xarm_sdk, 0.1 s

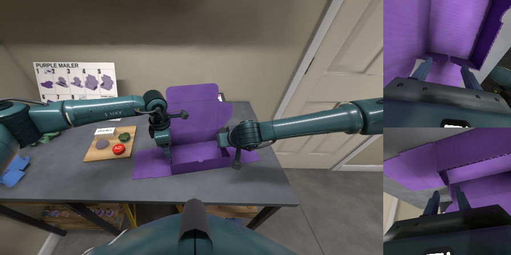R 503 -130 77, 58 8 -81, -16 99 -1, 38. L 472 100 79, 3 -7 -100, -99 -17 -2, 70. Base. Head 1 43. Camera 110 1 520, 73 1 -68, 2 -100 0
right.set_servo_cartesian([503.1, -129.5, 77.2, -179.3, 35.9, -170.6])
right.set_gripper_position(292)
left.set_servo_cartesian([471.7, 99.6, 79.3, -179.0, -4.5, -80.4])
left.set_gripper_position(543)
base.move(0.0, 0.0, 0.0)
head.move(1.0, 42.9)

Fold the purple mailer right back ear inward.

right.set_servo_cartesian([494.8, -151.8, 100.0, -180.3, 30.1, -170.9])
right.set_gripper_position(466)
left.set_servo_cartesian([466.1, 101.3, 60.6, -180.2, -3.4, -80.7])
left.set_gripper_position(558)
head.move(0.9, 42.8)
